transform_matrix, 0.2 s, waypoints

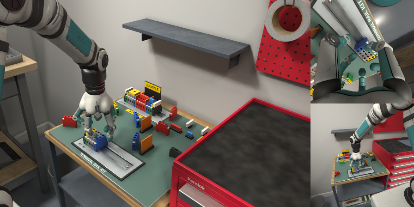R 513 192 90, -1 0 -100, 7 100 0, 55, tips 0 -52 149, 21 -7 145, 16 22 108, -16 22 108, -23 -8 145. Base. Camera 4 -411 650, 70 51 -50, 61 -80 3
matrix: -0.998 0.067 -0.006 0.513 0.067 0.998 0.000 0.192 0.006 0.000 -1.000 0.090; gripper: 0.055; thumb: 0.000 -0.052 0.149; index: 0.021 -0.007 0.145; middle: 0.016 0.022 0.108; ring: -0.016 0.022 0.108; little: -0.023 -0.008 0.145
base: 0.000 0.000 0.000

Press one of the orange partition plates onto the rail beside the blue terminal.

matrix: -0.998 0.067 -0.006 0.513 0.067 0.998 0.001 0.192 0.006 0.000 -1.000 0.090; gripper: 0.064; thumb: 0.000 -0.067 0.148; index: 0.026 -0.008 0.145; little: -0.028 -0.009 0.145
